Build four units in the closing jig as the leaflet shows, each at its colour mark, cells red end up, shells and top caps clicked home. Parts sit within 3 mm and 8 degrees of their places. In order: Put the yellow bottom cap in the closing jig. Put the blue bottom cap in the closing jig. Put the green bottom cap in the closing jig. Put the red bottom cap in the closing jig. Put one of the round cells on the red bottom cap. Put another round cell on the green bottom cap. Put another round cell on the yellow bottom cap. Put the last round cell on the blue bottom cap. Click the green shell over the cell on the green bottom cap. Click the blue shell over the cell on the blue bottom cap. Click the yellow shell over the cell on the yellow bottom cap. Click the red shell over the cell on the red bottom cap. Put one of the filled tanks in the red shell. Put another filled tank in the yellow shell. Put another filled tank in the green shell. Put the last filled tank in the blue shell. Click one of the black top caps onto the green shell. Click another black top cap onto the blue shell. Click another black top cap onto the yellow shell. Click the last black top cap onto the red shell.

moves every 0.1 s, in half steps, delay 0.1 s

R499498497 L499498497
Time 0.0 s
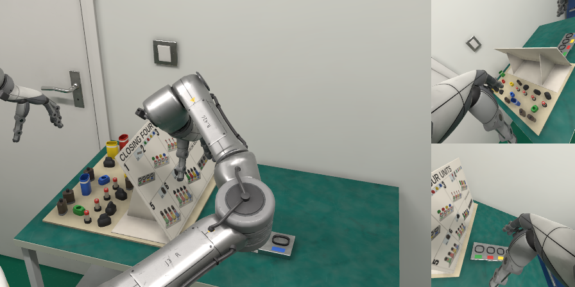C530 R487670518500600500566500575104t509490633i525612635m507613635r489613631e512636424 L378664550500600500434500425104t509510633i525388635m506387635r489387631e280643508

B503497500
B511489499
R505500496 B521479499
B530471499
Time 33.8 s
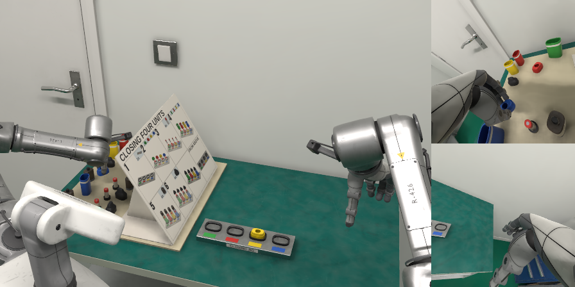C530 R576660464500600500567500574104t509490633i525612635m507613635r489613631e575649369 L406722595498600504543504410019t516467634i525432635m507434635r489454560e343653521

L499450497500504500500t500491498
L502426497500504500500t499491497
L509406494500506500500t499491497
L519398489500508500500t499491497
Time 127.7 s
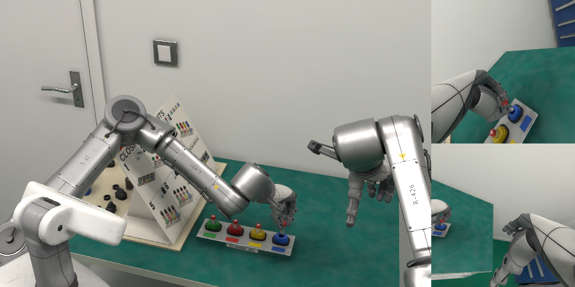C530 R577660464500600500567500574104t509490633i525612635m507613635r489613631e575649369 L545718520506600506434509426004t517459634i526436635m507441635r489454560e442642523

Lt496489496
L497498501t496489496
Lt496489496
Lt496489496
L497498501t496489496
Lt496489496
L496498502t496489496
L493498503t496489496
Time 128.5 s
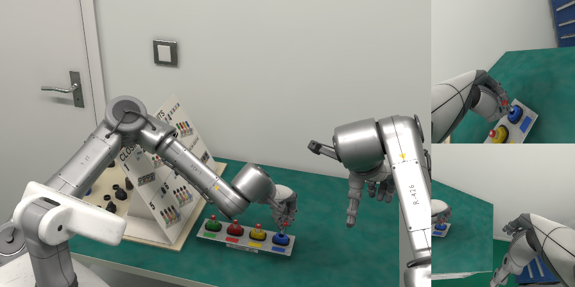C530 R577661464500600500567500574104t509490633i525612635m507613635r489613631e575649369 L545718520506600507434509425004t517459634i526436635m507441635r489454560e442643523

Lt496489496
Lt496489496
Lt496489496
Lt496489496
L496502499t496489496
L491506499502500497500t496489496
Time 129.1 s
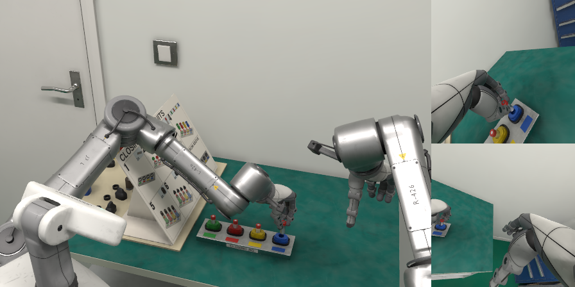C530 R577661464500600500567500574104t509490633i525612635m507613635r489613631e575649369 L545718521506600507434509425004t517459634i526436635m507441635r489454560e442643524

L488508500504500493500t496489496
L491508499t496489496e498506503
L496510499t496489496
L498512499t496489496
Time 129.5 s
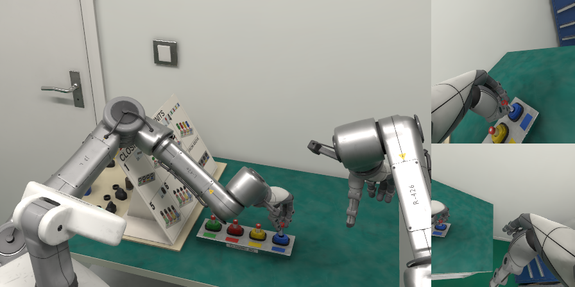C530 R577660464500600500567500574104t509490633i525612635m507613635r489613631e575649369 L543720521509599509434512426004t517459634i526436635m507441635r489454560e441644525

L497516501t496489496
L497514501t496489496
L497512501t496489496
L497508498t496489496
